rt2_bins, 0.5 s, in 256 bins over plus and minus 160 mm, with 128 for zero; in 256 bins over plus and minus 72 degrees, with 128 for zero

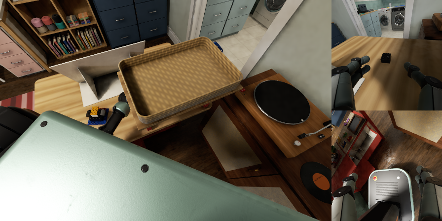R 170 -176 616, 48 34 -81, -1 -92 -39, 126, tips 0 -75 146, 12 74 147, -12 74 147. L 572 239 896, 87 -30 -40, -39 -90 -18, 75, tips 0 47 146, 12 -45 147, -12 -45 147. Base. Camera 111 24 1520, 44 18 -88, 37 -93 0

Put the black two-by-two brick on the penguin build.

0 128 128 128 128 128 128 0 128 128 128 128 128 128 128 128 128 179 132 143 146 120 127 102 128 128 128 128 128 128 128 128 128 128 128 128
